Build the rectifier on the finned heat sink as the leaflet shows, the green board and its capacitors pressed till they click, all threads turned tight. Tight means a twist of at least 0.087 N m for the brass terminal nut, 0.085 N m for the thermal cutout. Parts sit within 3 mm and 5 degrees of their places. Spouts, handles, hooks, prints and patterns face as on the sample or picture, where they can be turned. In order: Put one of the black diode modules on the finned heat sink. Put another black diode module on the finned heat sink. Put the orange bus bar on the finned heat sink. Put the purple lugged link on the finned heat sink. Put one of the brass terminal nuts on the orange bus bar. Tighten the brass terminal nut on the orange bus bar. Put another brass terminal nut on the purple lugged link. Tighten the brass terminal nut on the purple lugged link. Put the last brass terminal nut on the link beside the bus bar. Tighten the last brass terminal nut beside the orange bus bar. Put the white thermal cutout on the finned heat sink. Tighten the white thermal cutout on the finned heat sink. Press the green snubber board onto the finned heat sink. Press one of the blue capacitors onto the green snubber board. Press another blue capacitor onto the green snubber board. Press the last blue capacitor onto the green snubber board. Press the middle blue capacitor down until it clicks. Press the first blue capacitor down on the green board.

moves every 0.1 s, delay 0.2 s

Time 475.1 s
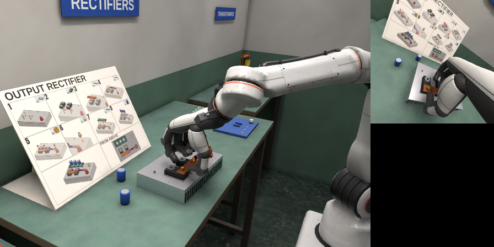C520 R504600435498600502431497572027t524533654i523601656m509562605r486557594l470555584e631529446

R499486504500516500500
R498489504500519500500
R497491505501520500500
R497491505501520500500
R498493505501518500500
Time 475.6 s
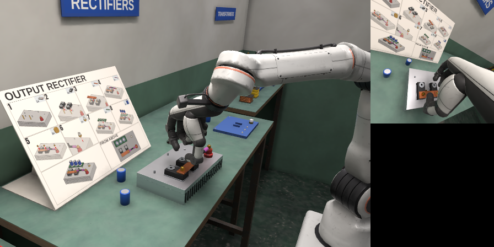C520 R503592437498600503452496588027t524533654i523600656m509562605r486557594l470555584e624530443

R498494505501516499500
R498496504500512499500
R499497503500509499500
R500498502
hold
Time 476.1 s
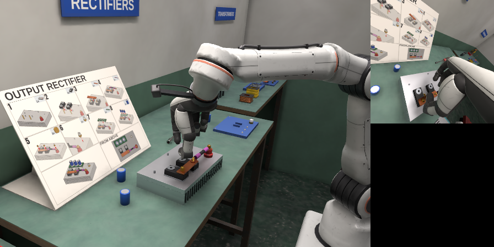C520 R501589439499600504480496598027t524533654i523600656m509562605r486557594l470555584e612532439

R501500500500500500500
hold
Ri500501500
Rt518509504i500511504m500500508r500500502
Rt551535500i501543511m498515545r499500524l500499506
Rt567562483i504576499m496576572r494538568l495511541
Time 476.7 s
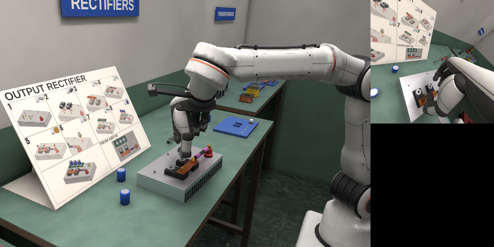C520 R501589439499600505483495598027t524533654i523601657m509562605r486557594l470555584e610533439

Rt550580462i512583477m497638539r489612564l482560562
R501499501t507581449i512550477m500635489r491638519l470609532
Rt484554464i509519486r495604475l479603492
Rt486522485i504507493m501515488r501530484l493549481
Rt495499503i497492509m500492507r501502497l499514489
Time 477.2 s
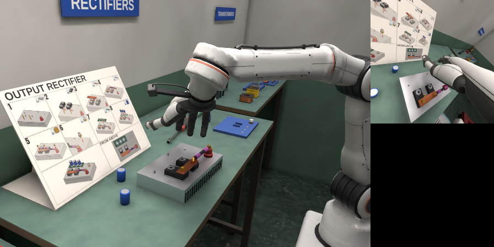C520 R501589439499600505482495598047t595633613i535697644m506706657r475681659l444640645e610533439

Rt498479515i488448534m499434529r502466520l500493506
Rt485460519i487400540m500374502r505399512l509447521
Rt468444511i493394522m503370449r509370462l522397497
Rt456442494i500424500m503424434r508408431l524404453
Rt466463491i502465494r504468441l506446443
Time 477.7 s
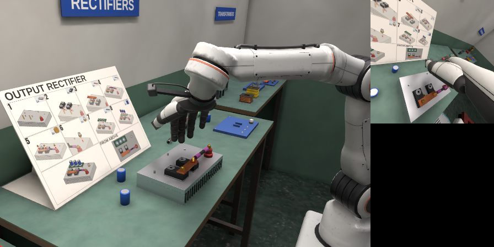C520 R501589439499600504482496598000t573615625i523625682m505606670r479619669l450632646e610533439

Rt482480492i500488497m501496489l506489465
Rt492493497i500495499m500499496r500499491l504500491
Rt498497497m500501493r500500494l502501494
R501502500t498497498r500500496
R502505499t498498499
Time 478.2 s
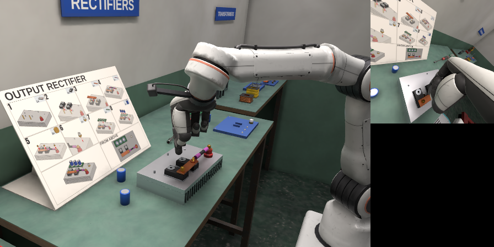C520 R501589439499600505482495598000t532565616i524571678m508561610r486557596l467554589e610533439

R503507498
R503509497
R503510497
R502511498
R502509499
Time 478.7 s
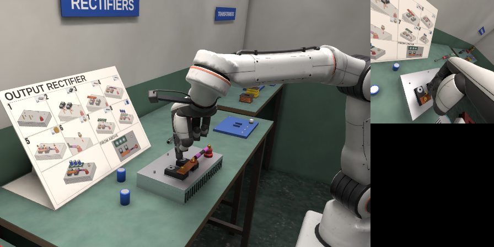C520 R502593438499600505482495598000t530563614i524568677m508562605r486557594l468555585e611533439

R502508500
R502505500
R501504500
R502503499
R502503499
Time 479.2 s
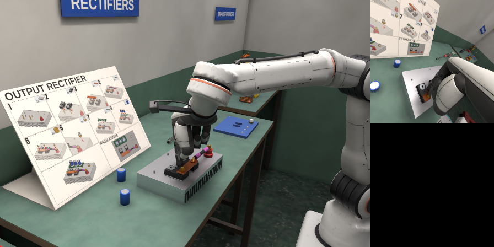C520 R502597437499600505482495598000t530563614i524568677m508562605r486557594l468555585e611532438

hold
R502503500i500499500
hold
R502503500
Ri500498499
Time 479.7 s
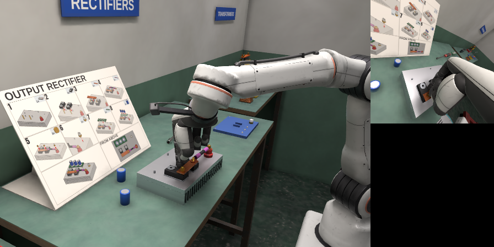C520 R503598437499600505483495598000t530563614i524569677m508562605r486557594l468555585e612532438

Ri501497499
Ri501496499
hold
hold
hold
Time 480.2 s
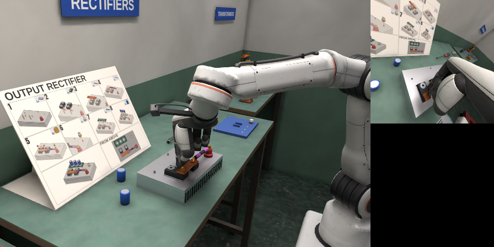C520 R503599437499600505483495598000t530563614i524570677m508562605r486557594l468555585e612532439

R500501500
R500501501
R499501501i500496498
R498501501
R498501501i500496498
R497501502i500496499
R496501502i500495499
